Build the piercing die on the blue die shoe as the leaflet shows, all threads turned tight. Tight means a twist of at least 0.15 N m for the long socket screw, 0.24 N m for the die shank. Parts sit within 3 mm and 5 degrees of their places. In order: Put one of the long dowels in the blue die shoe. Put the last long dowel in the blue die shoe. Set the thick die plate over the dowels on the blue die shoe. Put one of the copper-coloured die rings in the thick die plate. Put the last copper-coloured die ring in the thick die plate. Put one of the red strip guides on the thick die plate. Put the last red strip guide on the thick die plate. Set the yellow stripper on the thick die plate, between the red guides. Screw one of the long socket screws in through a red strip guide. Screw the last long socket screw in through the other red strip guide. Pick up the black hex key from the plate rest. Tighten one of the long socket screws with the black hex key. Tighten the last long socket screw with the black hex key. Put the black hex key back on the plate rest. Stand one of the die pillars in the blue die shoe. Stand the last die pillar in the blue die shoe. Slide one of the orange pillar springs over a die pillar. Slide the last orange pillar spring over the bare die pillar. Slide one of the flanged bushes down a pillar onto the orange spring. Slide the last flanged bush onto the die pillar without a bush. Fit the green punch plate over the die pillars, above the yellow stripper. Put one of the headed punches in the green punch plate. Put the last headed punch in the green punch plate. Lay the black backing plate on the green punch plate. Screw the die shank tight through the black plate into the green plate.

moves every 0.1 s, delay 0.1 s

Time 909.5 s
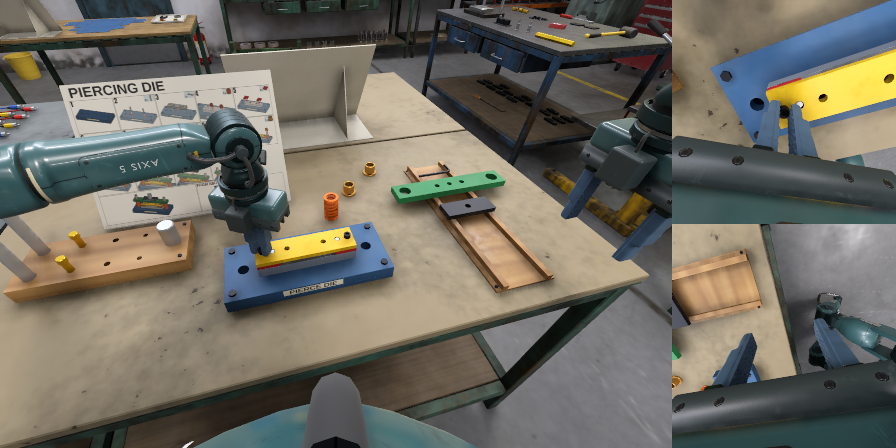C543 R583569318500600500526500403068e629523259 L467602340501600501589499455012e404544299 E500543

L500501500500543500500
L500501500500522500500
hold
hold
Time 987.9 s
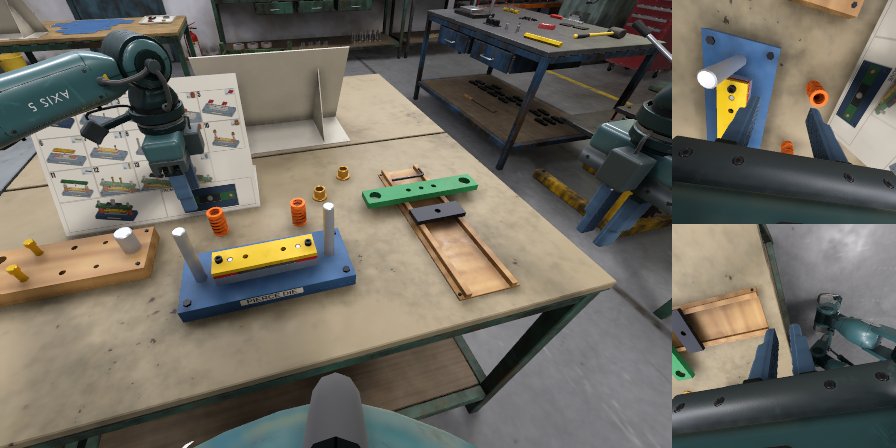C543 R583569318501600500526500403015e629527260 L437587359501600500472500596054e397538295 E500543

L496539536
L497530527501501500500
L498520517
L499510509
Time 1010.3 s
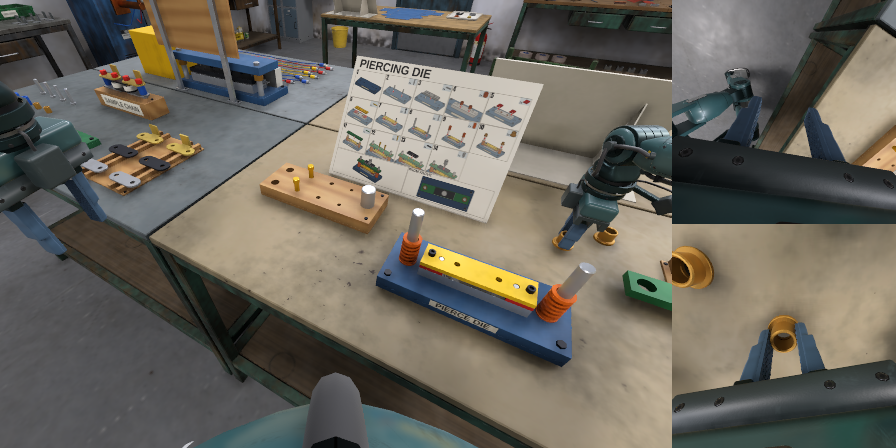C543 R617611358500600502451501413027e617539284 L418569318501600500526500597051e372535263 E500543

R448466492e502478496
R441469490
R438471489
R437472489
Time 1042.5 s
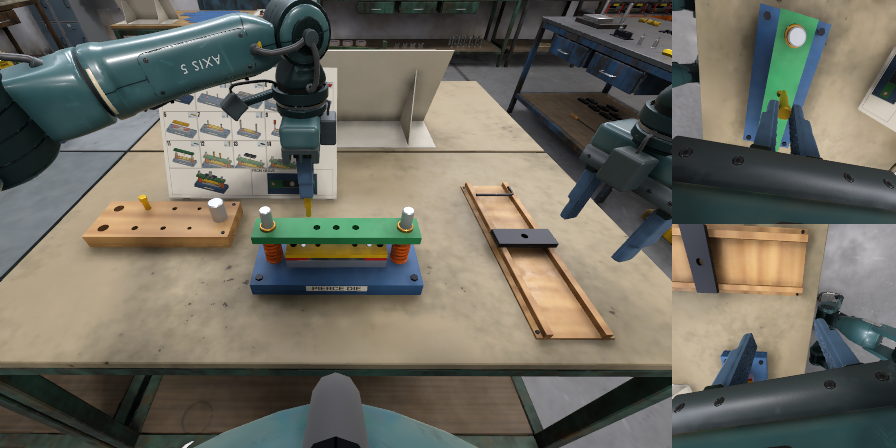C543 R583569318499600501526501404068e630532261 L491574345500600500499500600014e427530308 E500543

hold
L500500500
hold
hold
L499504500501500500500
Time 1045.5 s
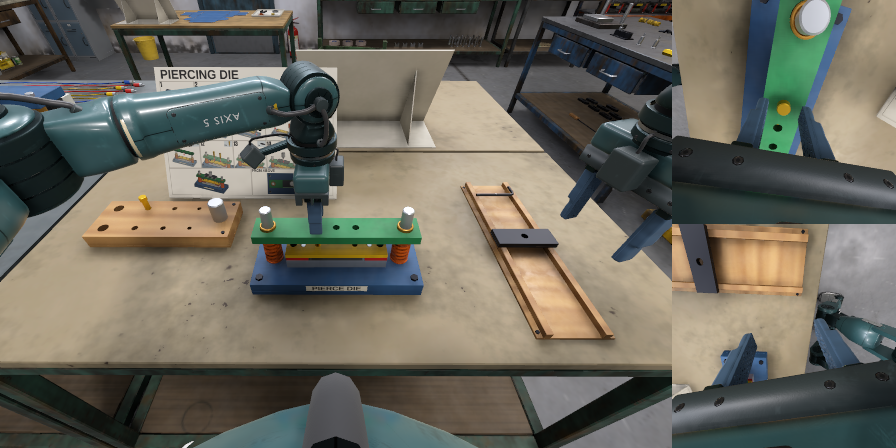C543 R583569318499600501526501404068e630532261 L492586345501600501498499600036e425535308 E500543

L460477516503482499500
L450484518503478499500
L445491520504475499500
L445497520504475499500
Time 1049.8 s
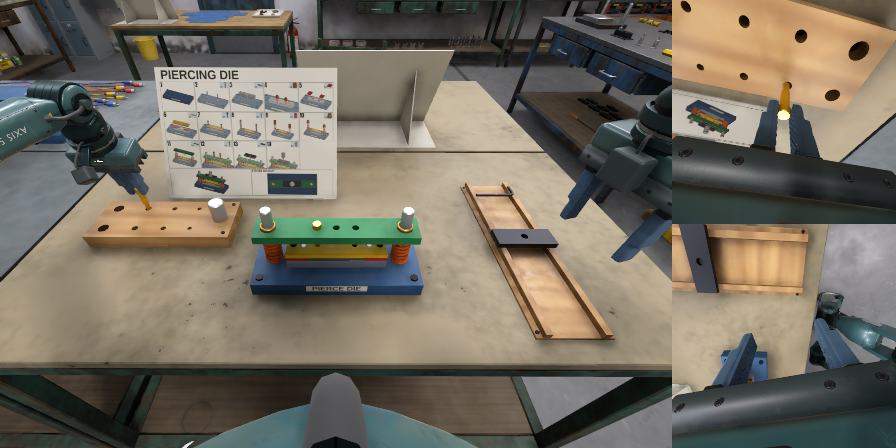C543 R583569318499600501526501404068e630532261 L395595380501596527400501502014e392542291 E500543

L548474486497519501500
L556481482497522501500
L559484482497523501500
L561486481497524501500
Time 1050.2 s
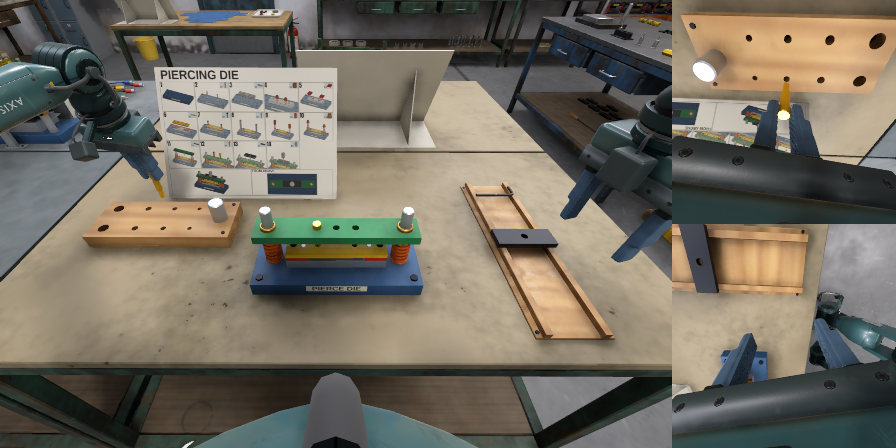C543 R583569318499600501526501404068e630532261 L418584373506597522405499532014e392538291 E500543

L562486481497524500500
L560486481498523500500e512491509
L560486481498523499500
L560486481498524499500
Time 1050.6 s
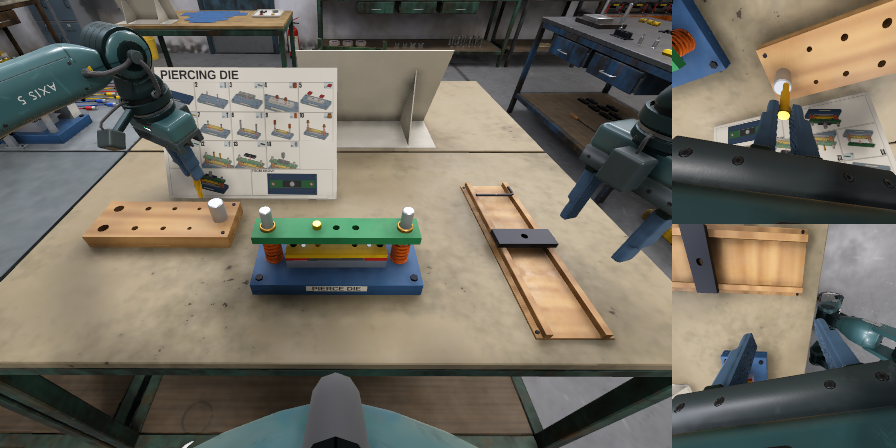C543 R583569318499600501526501404068e630532261 L444577365512598516422499562014e397534295 E500543

L561487481499524499500
L561489482500524499500
L561490481500524498500
L561492481500524498500
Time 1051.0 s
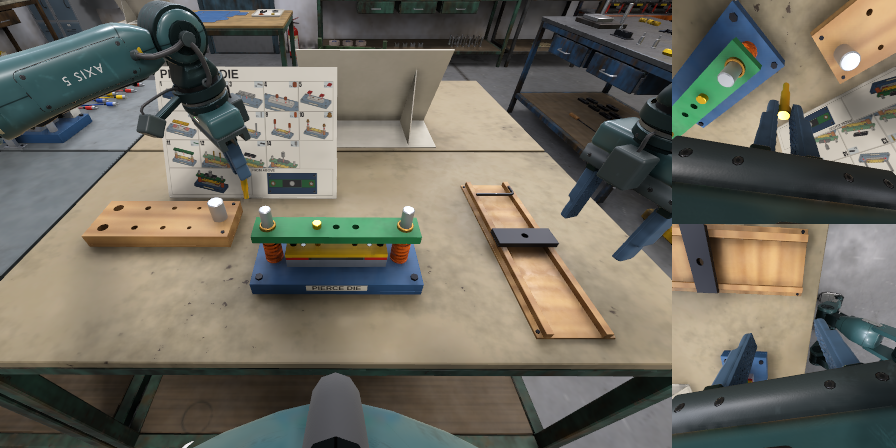C543 R583569318499600501526501404068e630532261 L469572357518598510448501586014e407533301 E500543

L561494481500524498500
L561496481500523497500
L558498482501522497500
L551502484502520497500
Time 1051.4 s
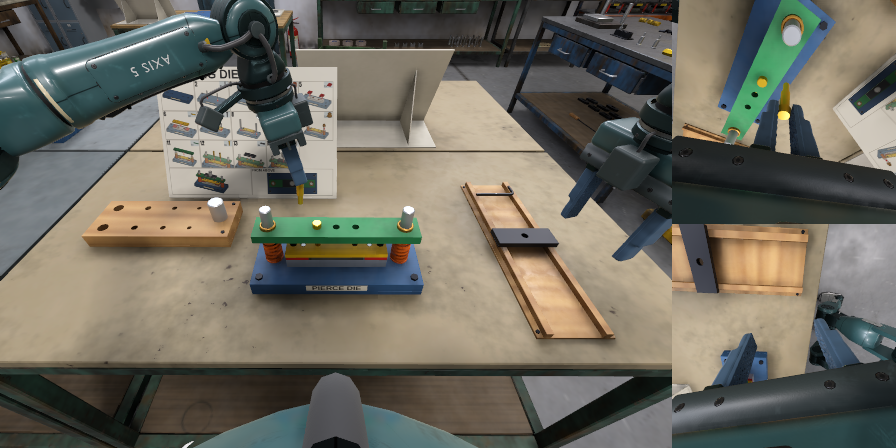C543 R583569318499600501526501404068e630532261 L492571350523597504476501597014e421533307 E500543

L541506487501516497500
L530510491501512497500
L519512494501508498500
L509509497
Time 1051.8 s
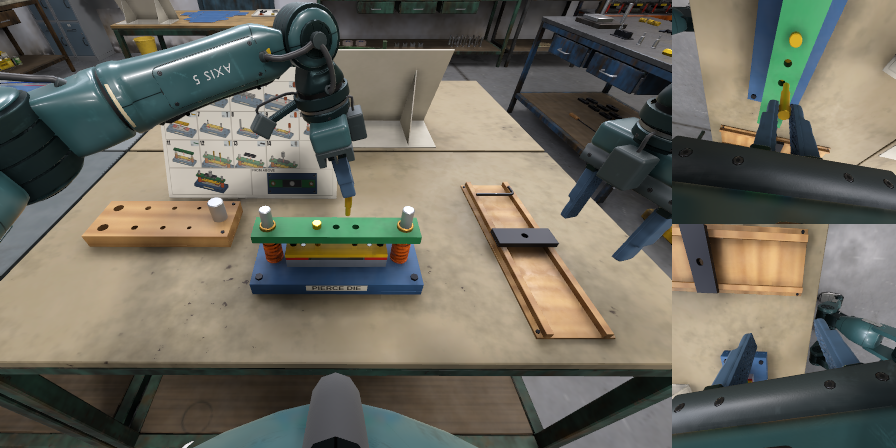C543 R583569318499600501526501404068e630532261 L508574346527596501498500600014e429535309 E500543

hold
hold
hold
hold
L500504500499500500500
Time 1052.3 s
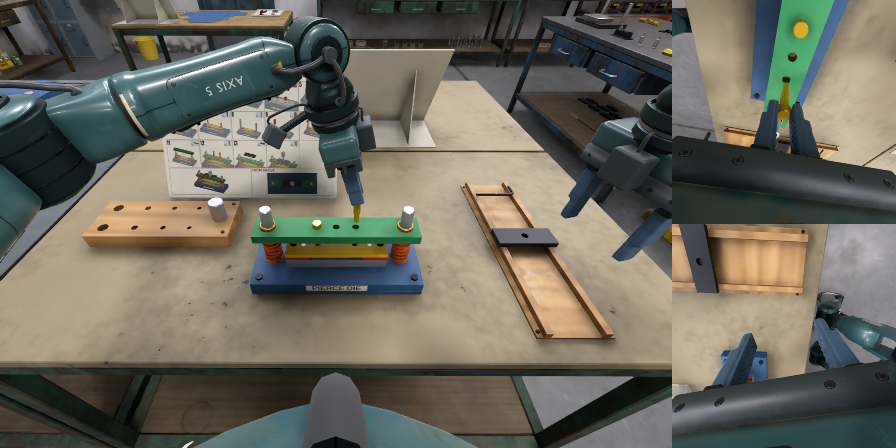C543 R583569318499600501526501404068e630532261 L509575345527596501499499600014e430536309 E500543

L500508500
L500510500499500500500
L499510500
L500511500
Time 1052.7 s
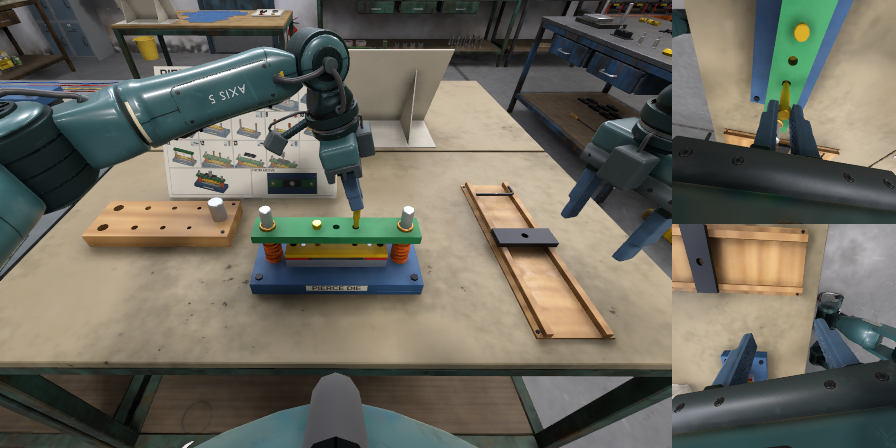C543 R583569318499600501526501404068e630532261 L509579345527596500499501600014e430538309 E500543

L500513500
L500515499
L500515500
L500515500499500500500
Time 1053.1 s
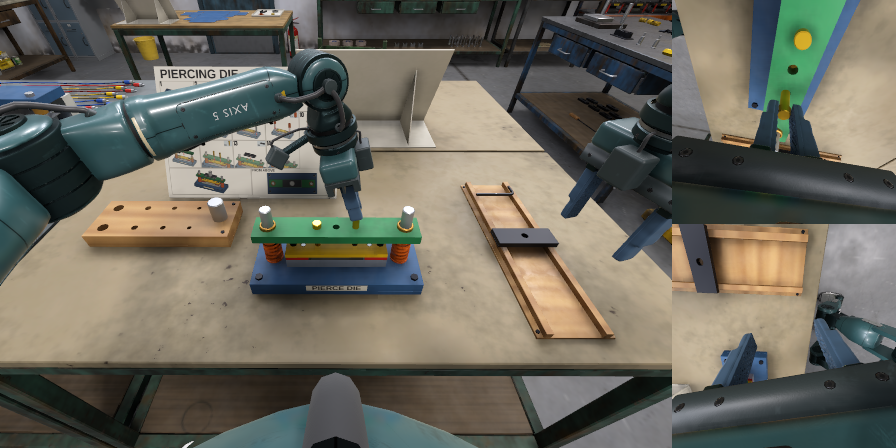C543 R583569318499600501526501404068e630532261 L509585345527596500499501600014e429541309 E500543

L500515500
L500513500
L501509500501500500500
L500505499
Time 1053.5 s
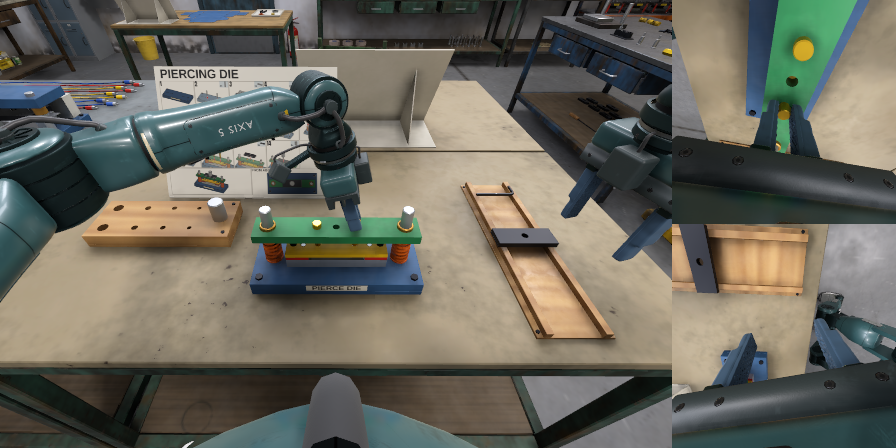C543 R583569318499600501526501404068e630532261 L509590345527596499499501600014e429543309 E500543

L500502499
hold
hold
L500499500497500499500
L500496500495500497500
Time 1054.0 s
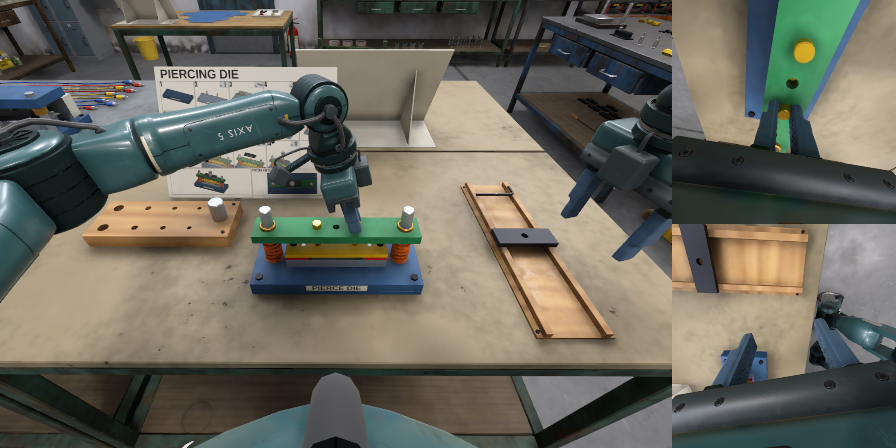C543 R583569318499600501526501404068e630532261 L509590345527596500499501600014e429544309 E500543

L501496500498500496500
L501497499502500497500
L501498499505500499500
L501499500505500501500
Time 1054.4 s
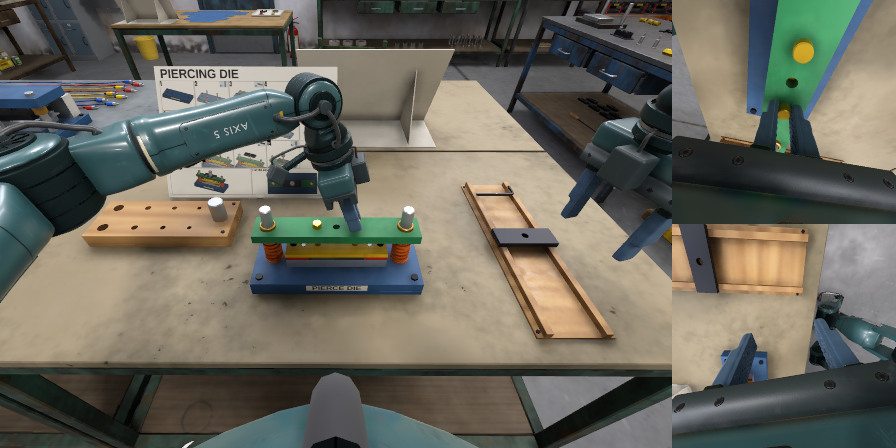C543 R583569318499600501526501404068e630532261 L509589345530595499499502600014e427544309 E500543

L500500500503500504500
L500500500501500505500
L500500500498499505500
L500500500496500504500
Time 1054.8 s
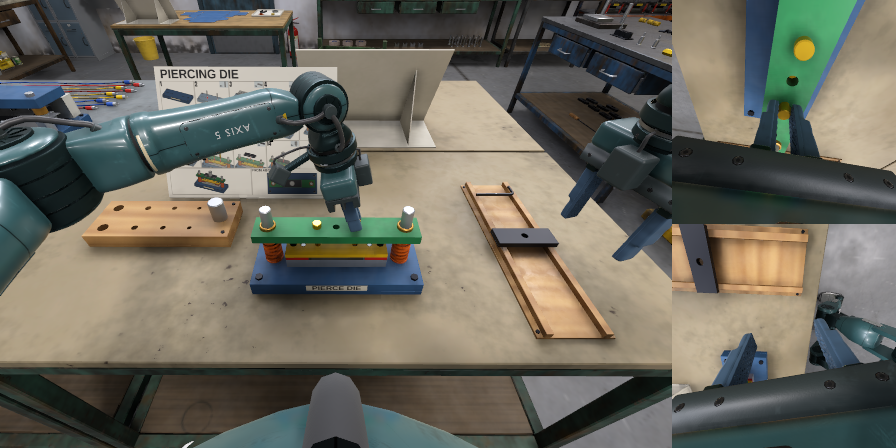C543 R583569318499600501526501404068e630532261 L509589345525597502499498600014e430542309 E500543

L500500500495500501500
L500500500495500498500
L500500500497500496500
L500500499499500496500
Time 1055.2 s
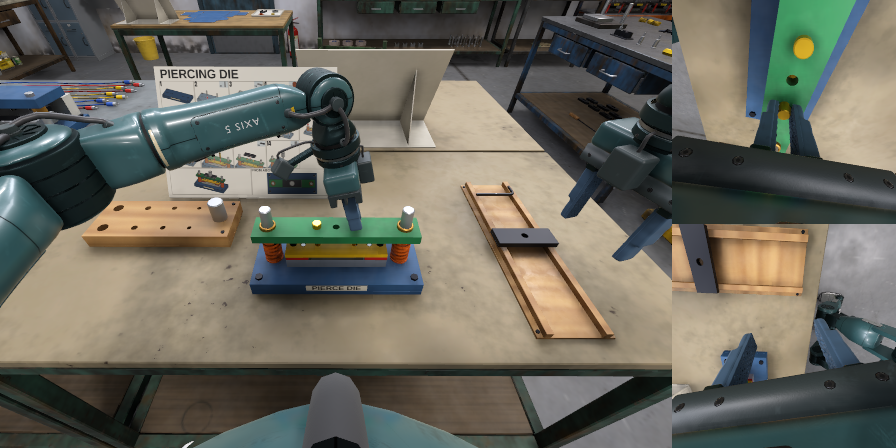C543 R583569318499600501526501404068e630532261 L509589345525597496499505600014e431543309 E500543

L500501499502500498500
L500502499503500500500
L500503499503500501500
L500504500
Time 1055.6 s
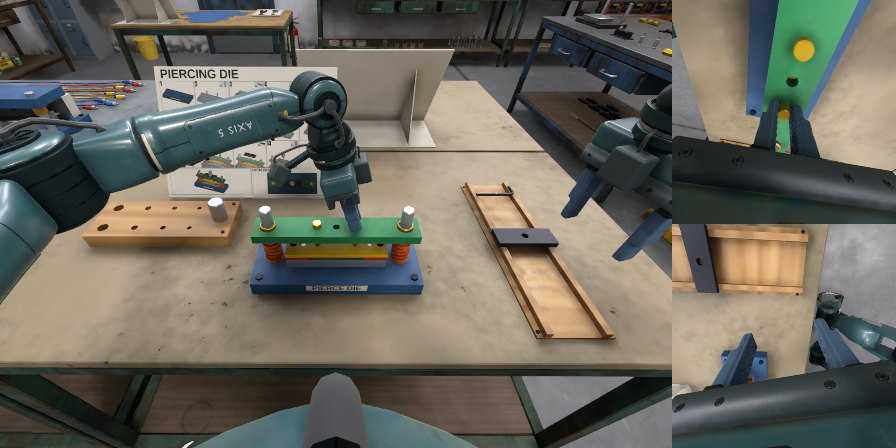C543 R583569318499600501526501404068e630532261 L509590345527596499499501600014e429543309 E500543

hold
hold
hold
L500494500
L500486500
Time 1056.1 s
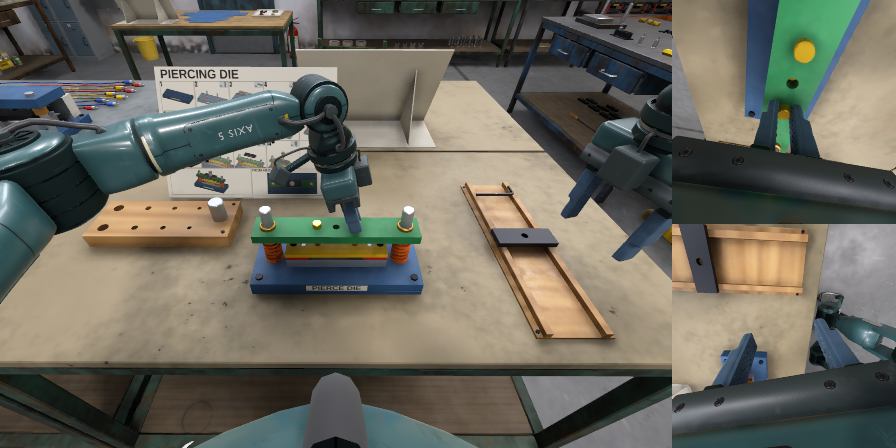C543 R583569318499600501526501404068e630532261 L509590345527596500499501600014e429543309 E500543

L500480500
L500478500
L500478500
L500479500
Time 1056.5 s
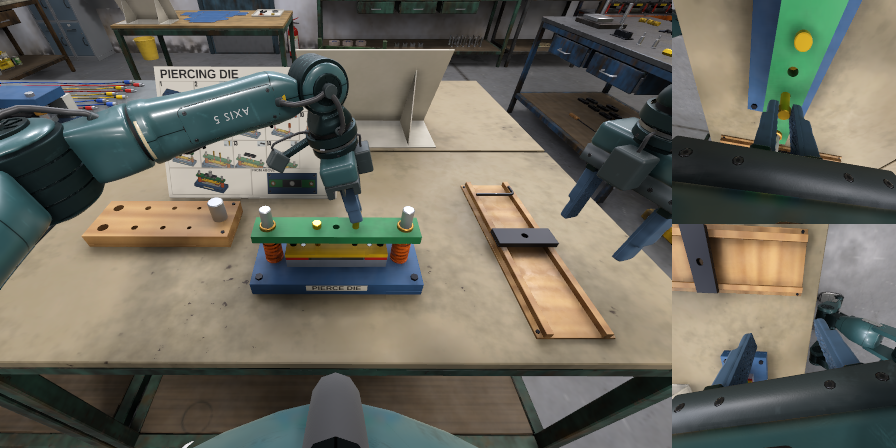C543 R583569318499600501526501404068e630532261 L509582345527596499499501600014e430539309 E500543

L500481501
L500484501
L500490500
hold
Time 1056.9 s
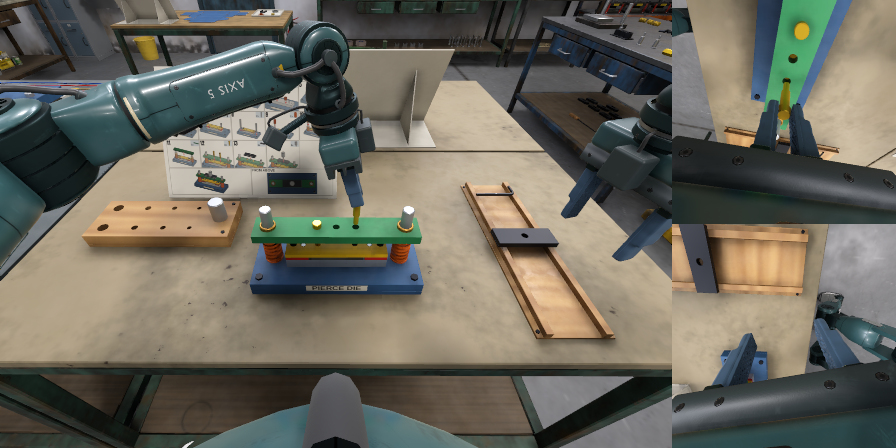C543 R583569318499600501526501404068e630532261 L509575345527596499499501600014e430536309 E500543

hold
hold
L500500501500500495500
L500501501501499490500
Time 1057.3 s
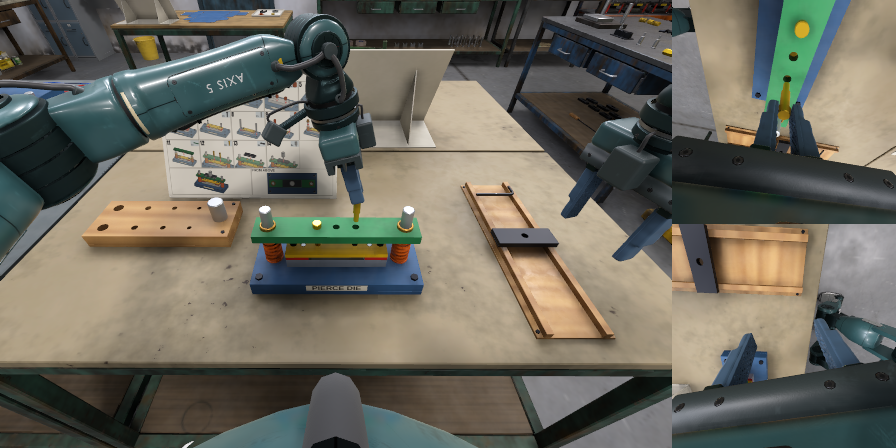C543 R583569318499600501526501404068e630532261 L509574345529596500499501600014e429536309 E500543

L500501500501499487500e479511496
L501501500501500488500
L501504500501500492500
L501508500
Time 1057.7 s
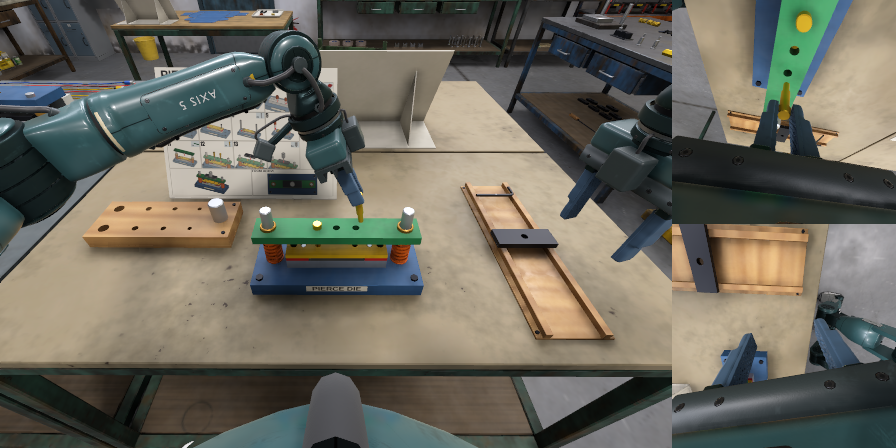C543 R583569318499600501526501404068e630532261 L509576345544590501498499600014e422541307 E500543

L500510500
L500511500
L500512500
L500515500
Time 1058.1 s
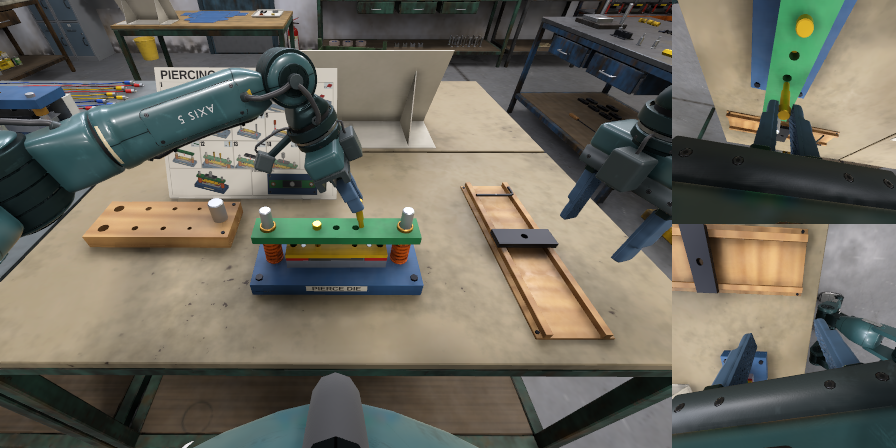C543 R583569318499600501526501404068e630533262 L509579346545589502498499600014e421543308 E500543

L500522500499500501500
L500529500
L500533499
L500532499
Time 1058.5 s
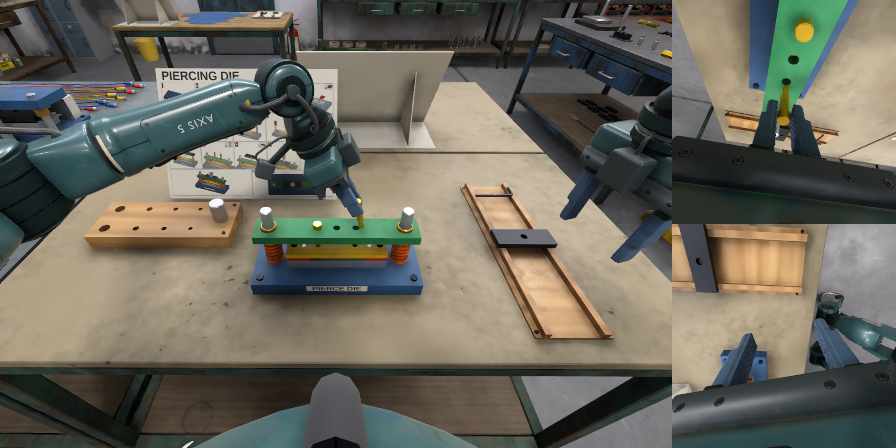C543 R583569318499600501526501404068e630533262 L509583346546589503498498600015e420546307 E500543

L501529498
L500528498
L501529499
L501529499
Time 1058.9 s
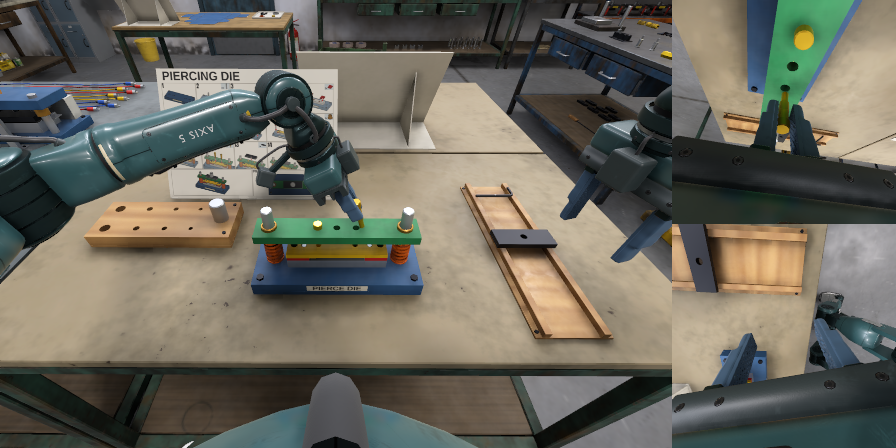C543 R583569318499600501526501404068e630533262 L509585346546589503497498600015e420547307 E500543

hold
hold
L501509498
L501501498
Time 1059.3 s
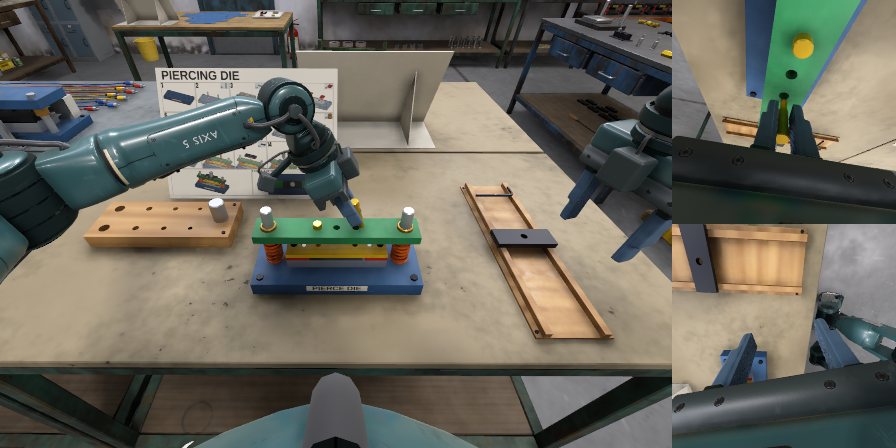C543 R583569318499600501526501404068e630533262 L509586346546589503497498600015e420547307 E500543

L501493499
L501484499
L500477500
L500478500
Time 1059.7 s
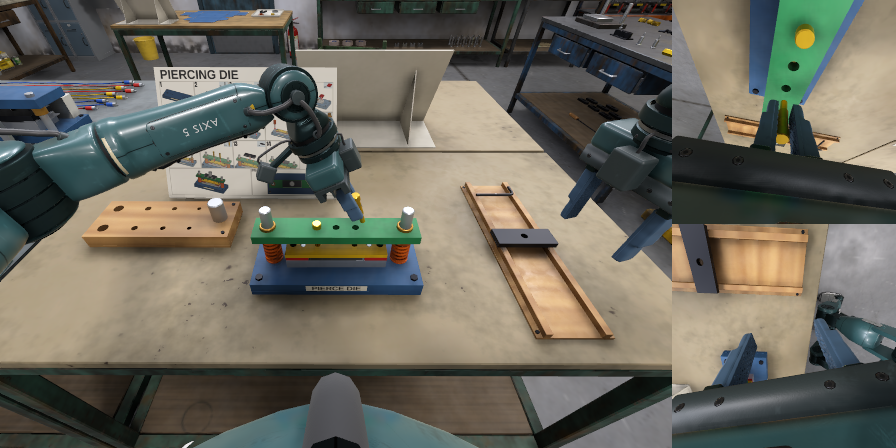C543 R583569318499600501526501404068e630532261 L509580345544590501498500600014e421544307 E500543

L500480500
L500483500
L500490500
hold
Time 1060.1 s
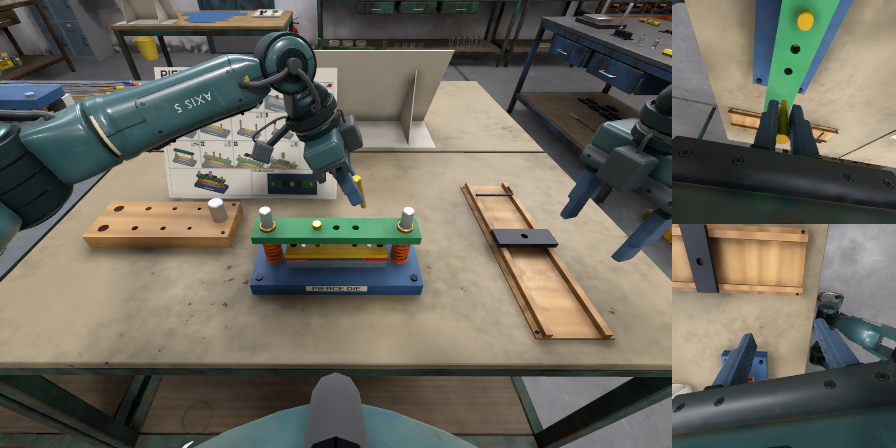C543 R583569318499600501526501404068e630532261 L509574345544590501498500600014e422541308 E500543

hold
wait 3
L499501500
hold
hold
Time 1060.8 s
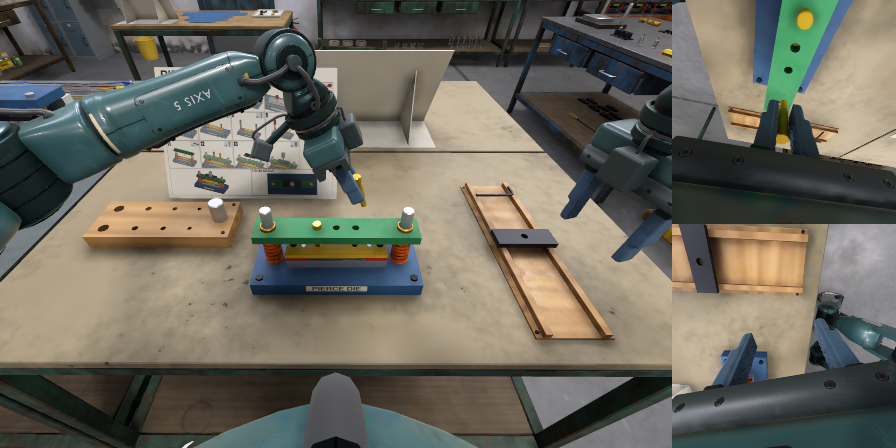C543 R583569318499600501526501404068e630532261 L509574345544590501498500600014e422541307 E500543

hold
L503505500501500497500
L505510500501500495500
L505513500501499494500
L505513500501499494500
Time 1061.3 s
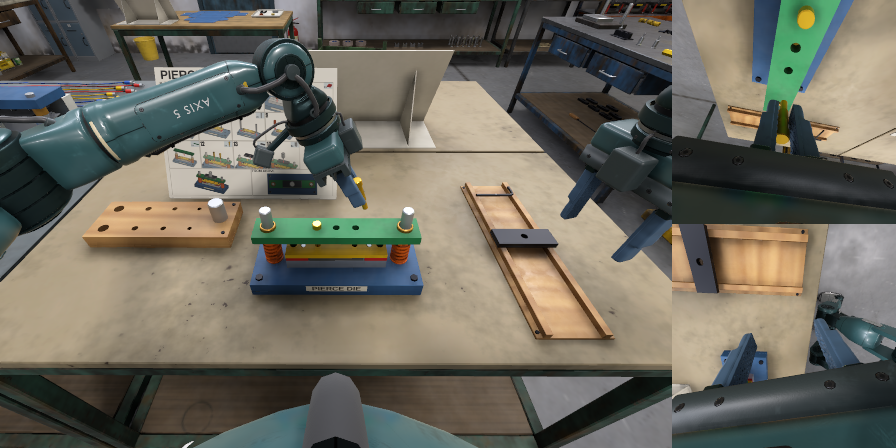C543 R583569318499600501526501404068e630532261 L510577345548588502498499600014e420544307 E500543

L503512500501500495500
L501511500
L501510500
L501510500
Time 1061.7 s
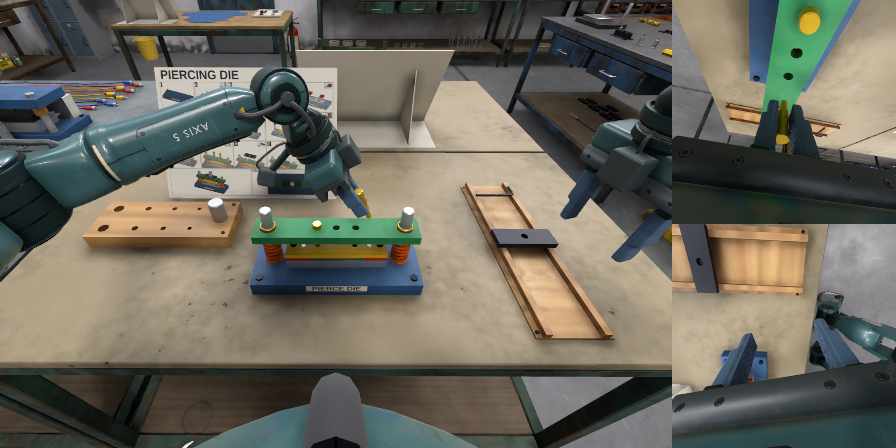C543 R583569318499600501526501404068e630532261 L511582345553585503497498600014e419548306 E500543

L500511500
L500513500
L500512499
L500510499
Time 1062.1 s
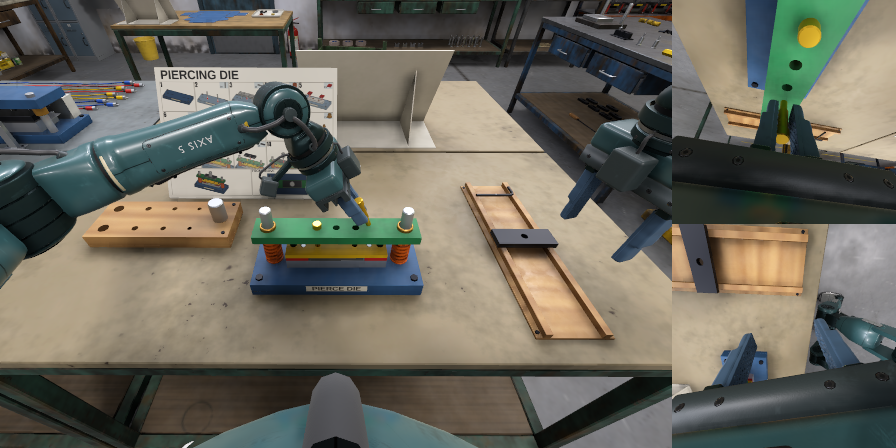C543 R583569318499600501526501404068e630532261 L512587345553585503497498600014e419550306 E500543

L500512499
L500515499
L500515499499500502500
hold
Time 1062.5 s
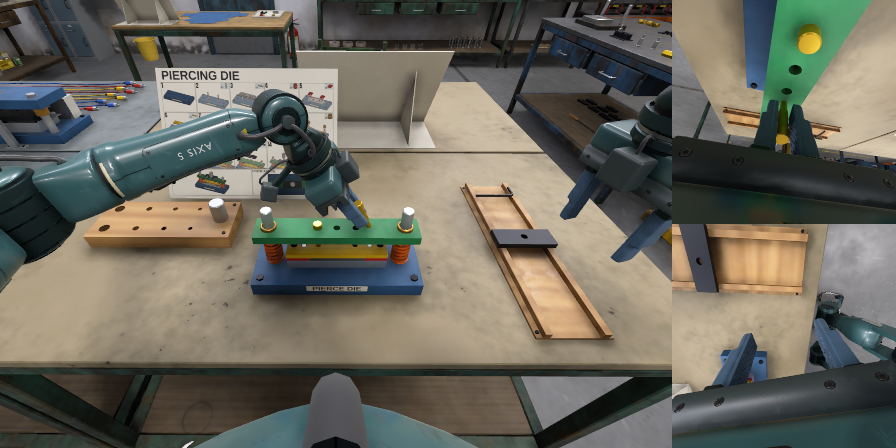C543 R583569318499600501526501404068e630533262 L511587346554584504497497600015e418552306 E500543

hold
hold
L500503500500500501518
hold
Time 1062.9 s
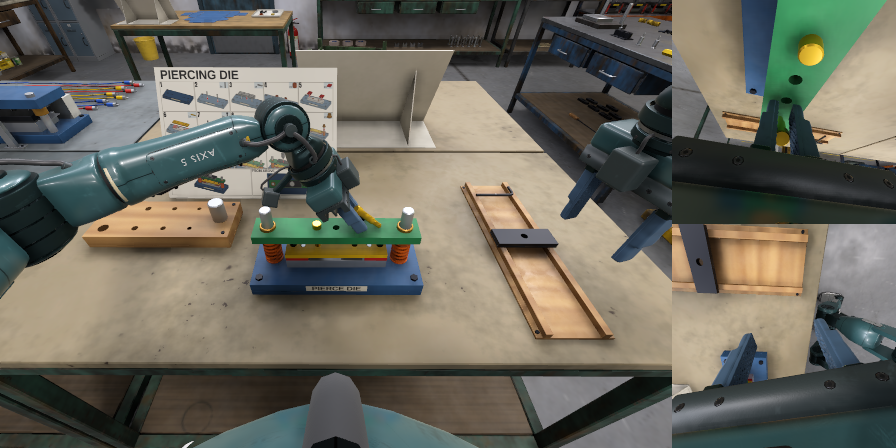C543 R583569318499600501526501404068e630532261 L511590345553585504497497600015e418552305 E500543

hold
hold
hold
hold
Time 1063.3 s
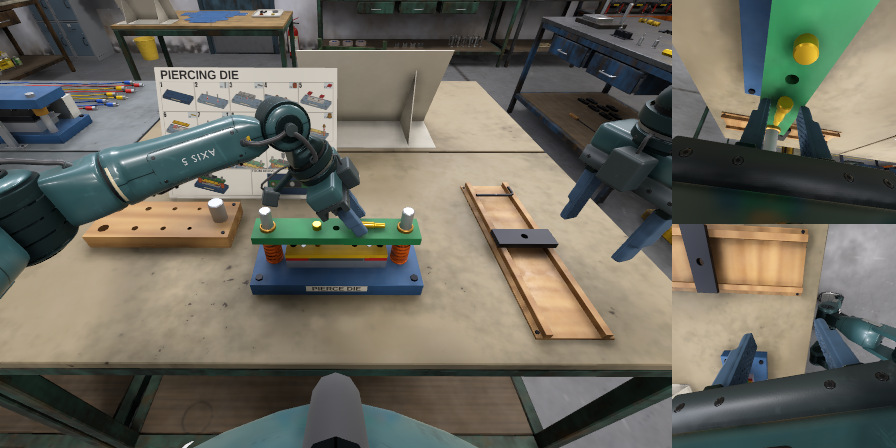C543 R583569318499600501526501404068e630532261 L511590346553585504497497600032e418552305 E500543

hold
L500502498499500497500
L499502498498501493500
L497501499499501491500
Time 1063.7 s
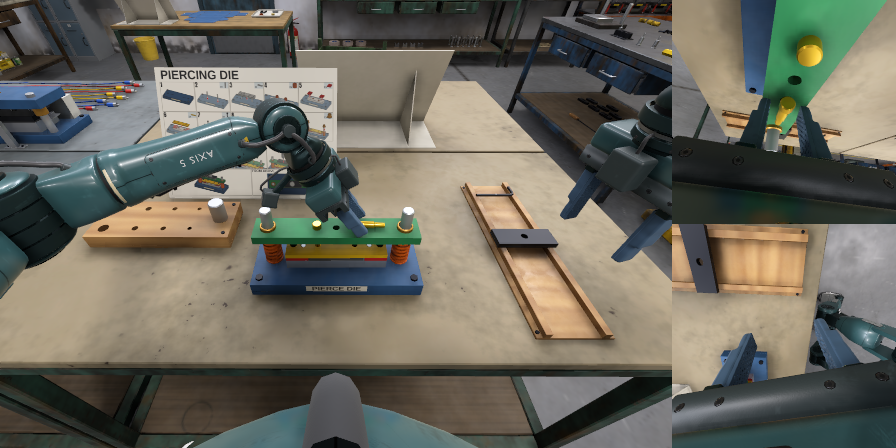C543 R583569318499600501526501404068e630532261 L511590345557582503497498600032e417554305 E500543

L497501499499501491500
L496501499499501491500
L496501499499501491500
L496501500499501492500
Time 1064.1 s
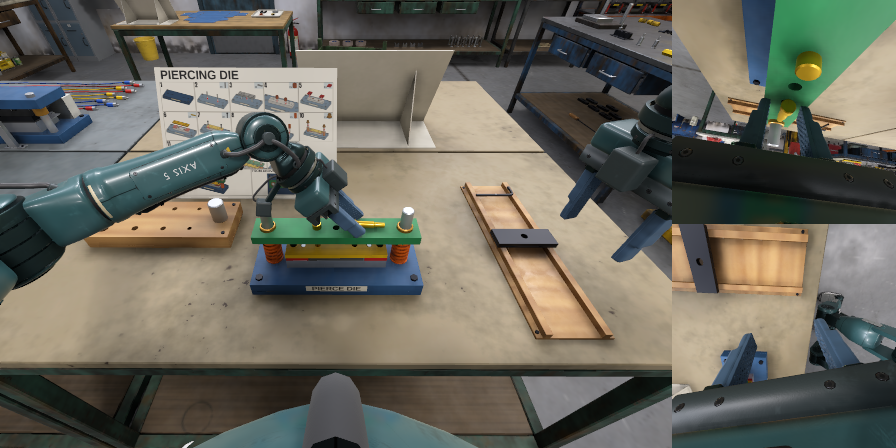C543 R583569318499600501526501404068e630532261 L510590345568573502498499600032e412559301 E500543

L497502500499501492500
L497502500499501492500
L496502500499501493500
L498503500499501496500
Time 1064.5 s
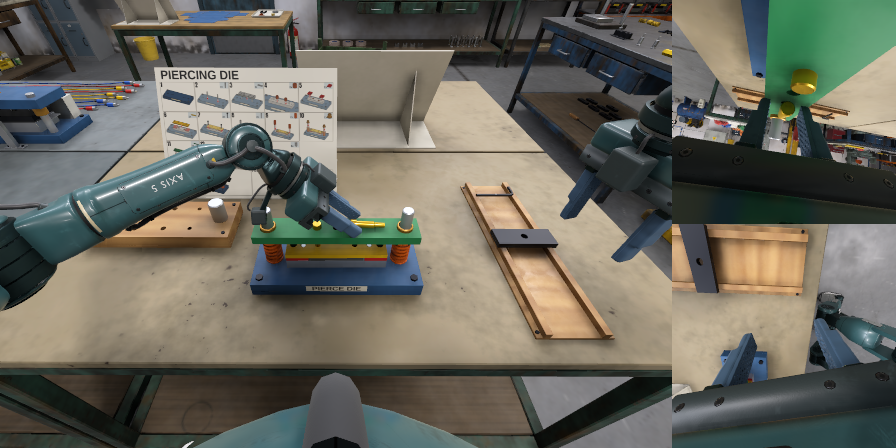C543 R583569318499600501526501404068e630532261 L509589345576565500500500600032e409563299 E500543

hold
L500503500500500500500
hold
hold
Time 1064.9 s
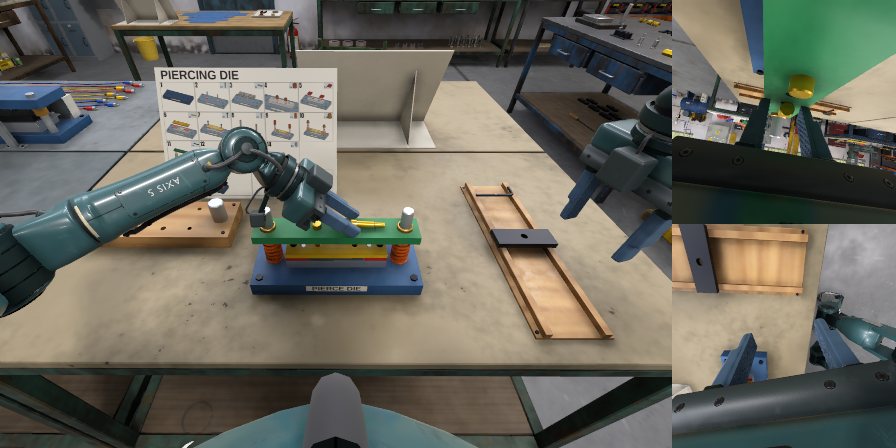C543 R583569318499600501526501404068e630532261 L509589345577563500500500600032e409564298 E500543

L499503501
L498503502
hold
hold
hold
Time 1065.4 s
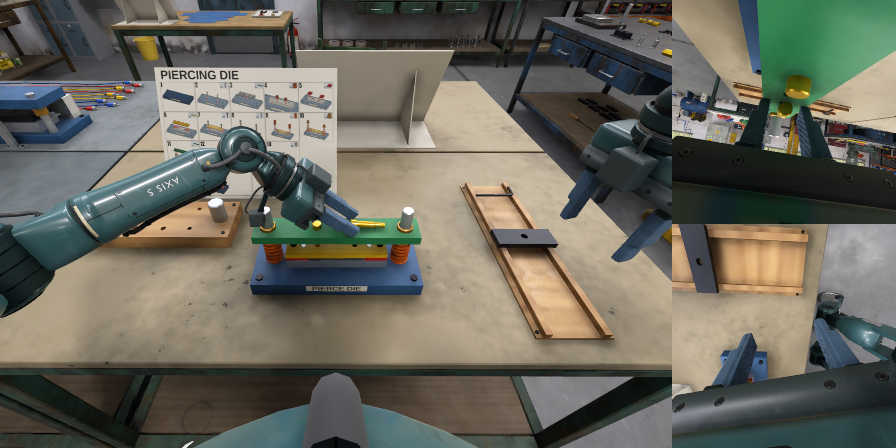C543 R583569318499600501526501404068e630532261 L508589346577563500500500600032e409564298 E500543

L500503500499500501468
hold
hold
hold
hold
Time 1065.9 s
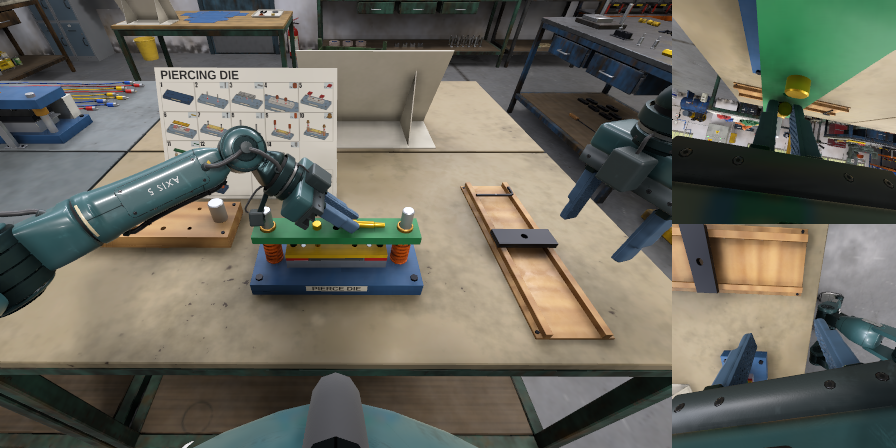C543 R583569318499600501526501404068e630532261 L508589346577563500500500600015e409564298 E500543

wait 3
L500495499500500501500
L500488500502501501500
L500484500510505503500
L500488500519511506500
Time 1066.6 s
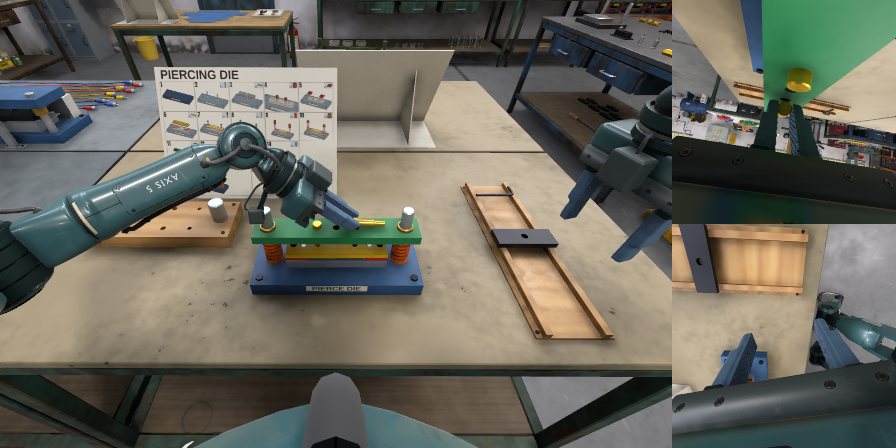C543 R583569318499600501526501404068e630532261 L508586346576564500501498600014e409562299 E500543

L500491500531519510500
L501492500540526514500e499480505
L501491499545531518500
L500491499545533521500
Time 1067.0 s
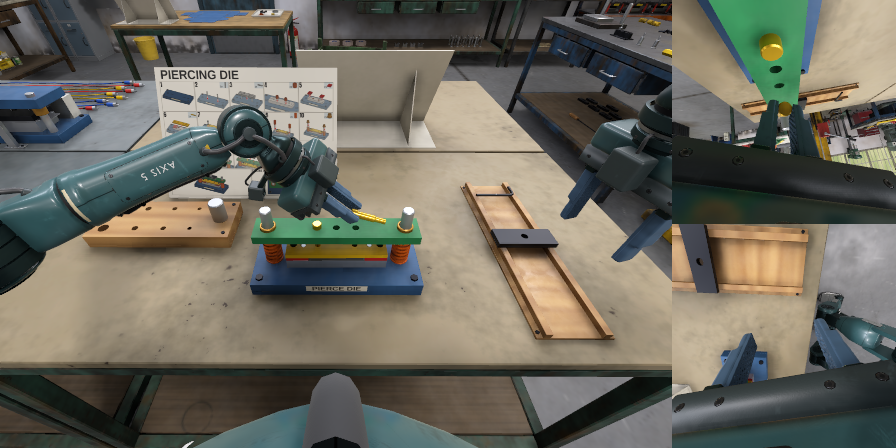C543 R583569318499600501526501404068e630532261 L509582345567574513533455583014e409554301 E500543

L500492499542534523500
L500492500540535525500
L501492500539536528500
L500492499537535530500
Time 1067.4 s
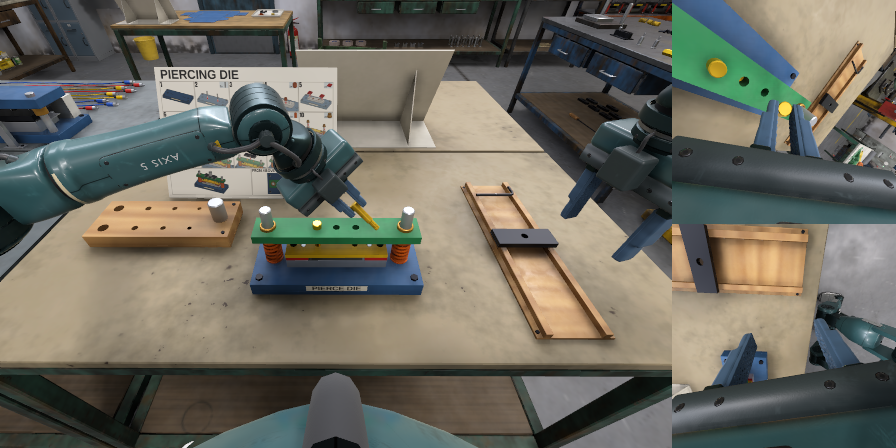C543 R583569318499600501526501404068e630532261 L509579345548581534584446510014e412544304 E500543

L500492499532533530500
L500493500527530529500
L500496500520523524500
L500499500513515516500
